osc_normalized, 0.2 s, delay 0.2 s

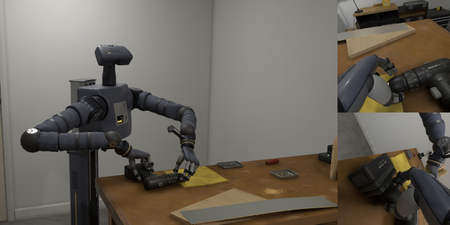R 390 -272 29, 36 3 -93, 33 93 16, 40, tips 15 19 124, 24 73 125, 7 74 125, -10 43 56, -22 42 51. L 538 -237 36, -27 -41 -87, -81 58 -3, 51, tips 16 -13 125, 24 -79 125, 7 -79 125, -10 -40 66, -21 -39 59. Camera 1151 -1770 612, -39 90 -18, 92 40 2

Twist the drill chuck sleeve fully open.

[0.000, 0.000, 0.000, 0.000, 0.000, 0.000, 0.49, 0.000, 0.000, 0.000, 0.000, 0.000, 0.000, 0.000, 0.000, 0.000, 0.000, 0.000, 0.000, 0.000, 0.000, 0.000, -0.011, 0.009, 0.002, -0.182, -0.249, 0.004, 0.06, 0.004, -0.012, 0.002, 0.000, 0.007, 0.006, 0.000, 0.013, 0.000, 0.000, 0.000, 0.000, 0.000, 0.000, 0.000]
